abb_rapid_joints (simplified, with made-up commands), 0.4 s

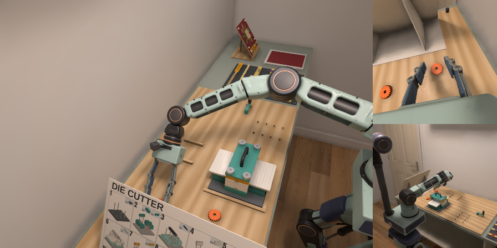R joints 14 77 49 55 -3 54 92, 681 267 888, -1 70 -71, 100 1 0, 59. Torso joints 376. Base. Camera 338 681 1657, 35 -67 -65, -90 -43 -4
MoveAbsJ [14.2,77.3,49.0,55.1,-3.3,54.4,91.6], v10, fine, tool0;
g_MoveTo 58.8;
Set_torso [376.3];
Set_base [0.0,0.0,0.0];

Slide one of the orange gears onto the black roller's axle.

MoveAbsJ [14.2,80.0,48.6,54.8,-3.2,52.7,89.3], v80, fine, tool0;
Set_base [0.0,-0.1,0.0];
